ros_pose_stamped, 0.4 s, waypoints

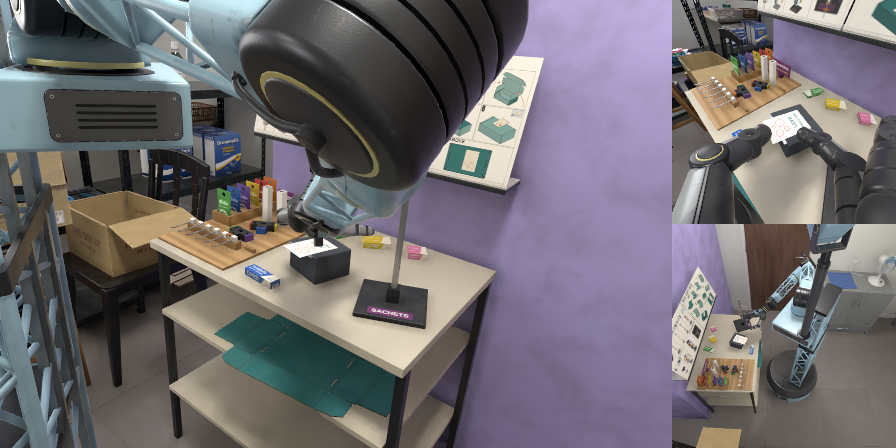R 442 150 197, 25 86 -45, 96 -27 3, 33, tips 0 -29 175, 30 123 159, 0 27 178, -30 125 157. Base. Camera 111 -693 552, 39 84 -37, 92 -39 7
pose: {position: {x: 0.4421, y: 0.1497, z: 0.1967}, orientation: {x: -0.674, y: -0.521, z: -0.424, w: 0.308}}
gripper: {position: 0.0331}
thumb: {thumb_x: 0.0000, thumb_y: -0.0290, thumb_z: 0.1754}
index: {index_x: 0.0303, index_y: 0.1225, index_z: 0.1590}
middle: {middle_x: 0.0000, middle_y: 0.0274, middle_z: 0.1779}
ring: {ring_x: -0.0303, ring_y: 0.1245, ring_z: 0.1570}
base: {forward: 0.0000, left: 0.0000, turn_left: 0.000}

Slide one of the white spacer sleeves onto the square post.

pose: {position: {x: 0.4656, y: 0.2986, z: 0.1798}, orientation: {x: -0.591, y: -0.647, z: -0.333, w: 0.347}}
gripper: {position: 0.0333}
thumb: {thumb_x: 0.0000, thumb_y: -0.0289, thumb_z: 0.1755}
index: {index_x: 0.0303, index_y: 0.1254, index_z: 0.1562}
middle: {middle_x: 0.0000, middle_y: 0.0275, middle_z: 0.1778}
ring: {ring_x: -0.0303, ring_y: 0.1241, ring_z: 0.1568}
